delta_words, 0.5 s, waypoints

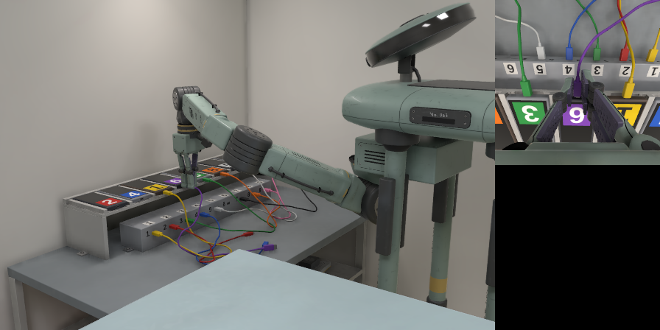R -175 422 1552, 0 100 0, -60 0 -80, 12. Base. Camera 570, 0 23 97, 100 2 0

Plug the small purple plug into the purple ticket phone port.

R left 4 away 3 tipaway 0 close 12 B500500500
